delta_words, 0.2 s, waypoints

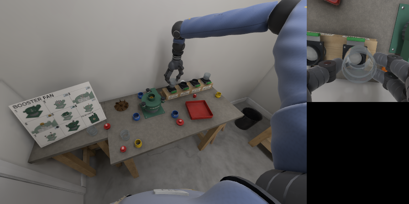R 156 546 756, -1 100 0, -92 -1 -39, 47, tips 0 -35 176, 15 35 178, -15 35 178. Base. Camera 1536, 0 73 69, 100 0 0

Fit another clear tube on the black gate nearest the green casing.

R down 6 away 21 cw 2 close 15t500519495i500485497m500484497 B500500500
